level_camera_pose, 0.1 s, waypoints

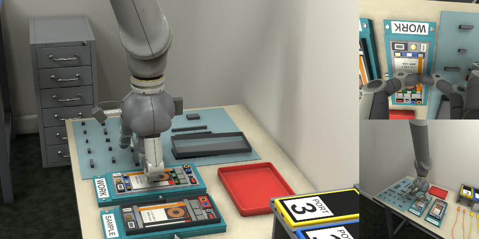R -51 571 941, 0 100 1, -24 -1 97, 0, tips 0 -11 155, 30 117 163, 0 9 157, -30 123 159. Base. Camera 590, 1 44 90, 100 -1 0
R487643485500600501476499597000t500500500i500500500m500500500r500500500 B500500500

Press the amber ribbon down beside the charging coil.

R487640486500600501476499597006t500495503i500508493m500505502r500502498 B501500500
